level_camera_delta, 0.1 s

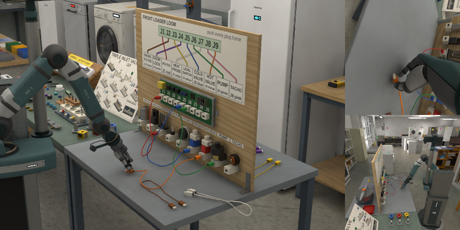R -192 974 2085, 50 78 -38, 17 34 92, 9, tips 15 29 125, 16 63 126, 6 44 74. Base. Camera 995, 0 33 94, 100 1 0

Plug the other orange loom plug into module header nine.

R500501500500500500497t503503500i500500500m500500500 B500500500
